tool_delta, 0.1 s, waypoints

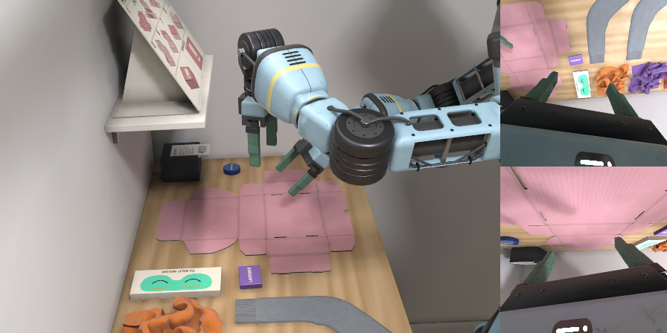R 59 842 1638, -71 69 -9, 23 11 -97, 110. L 0 588 1275, -2 100 0, -34 0 -94, 92. Base. Camera 1716, -2 44 90, 100 5 0

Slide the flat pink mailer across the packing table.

R505506541502530516500 L517462571500502502446 B500500500
